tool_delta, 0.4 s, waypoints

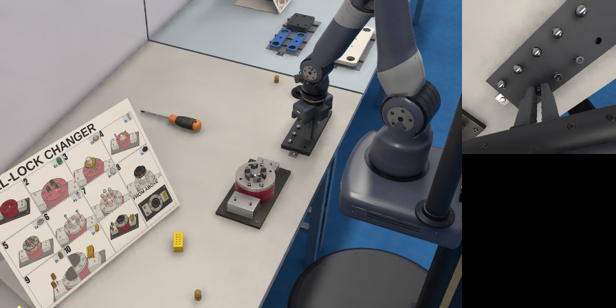R 223 1034 1257, 1 100 0, 76 0 65, 9. Base. Camera 1069, 0 66 75, 100 0 0

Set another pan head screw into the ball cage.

R499492466500500500491 B500500500
